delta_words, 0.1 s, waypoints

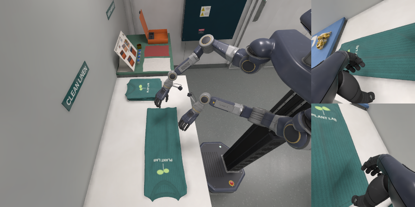R 15 867 691, 0 100 0, -72 0 -69, 65, tips 15 7 124, 21 87 126, 4 87 126, -12 88 121, -27 88 109. L 165 867 505, 0 100 -1, 83 0 55, 65, tips 15 -7 124, 21 -87 125, 4 -87 125, -13 -88 122, -27 -86 110. Base. Camera 1030, -4 78 62, 100 5 0

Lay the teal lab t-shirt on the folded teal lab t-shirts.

R near 1 open 1t500500500i500500500m500499500r500500500l500499500 L left 1t500500500i500500500m500501500r500500500l499497498 B500481528
